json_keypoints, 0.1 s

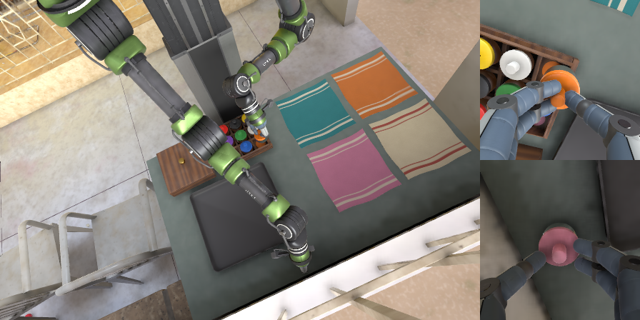R 707 -23 56, 1 0 -100, -98 20 0, 30, tips 0 -24 146, 12 23 146, -12 23 147. L 248 55 125, 1 0 -100, 97 23 1, 4, tips 0 12 145, 12 -7 146, -12 -10 147. Base. Camera 771 -46 1081, -43 -2 -90, 40 90 -20
{"right": {"points": [706.4, -23.1, 176.2, 731.5, -28.0, 56.3, 682.5, -17.8, 56.1], "thumb": [0.0, -24.2, 145.6], "index": [11.5, 22.8, 146.3], "middle": [-11.5, 23.2, 146.6]}, "left": {"points": [247.2, 54.5, 245.2, 259.5, 57.3, 125.3, 236.6, 51.8, 125.2], "thumb": [0.0, 12.2, 145.0], "index": [11.5, -7.4, 146.1], "middle": [-11.5, -9.7, 146.5]}, "base": [0.0, 0.0, 0.000]}

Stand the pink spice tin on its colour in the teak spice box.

{"right": {"points": [706.6, -23.3, 176.4, 731.9, -28.2, 56.5, 682.7, -17.9, 56.3], "thumb": [0.0, -23.8, 145.5], "index": [11.5, 22.9, 146.3], "middle": [-11.5, 23.3, 146.5]}, "left": {"points": [235.5, 48.2, 227.6, 245.2, 50.2, 107.6, 225.6, 46.1, 107.6], "thumb": [0.0, 0.2, 140.0], "index": [11.5, 0.4, 142.4], "middle": [-11.5, 3.2, 140.7]}, "base": [0.1, 0.0, 0.000]}
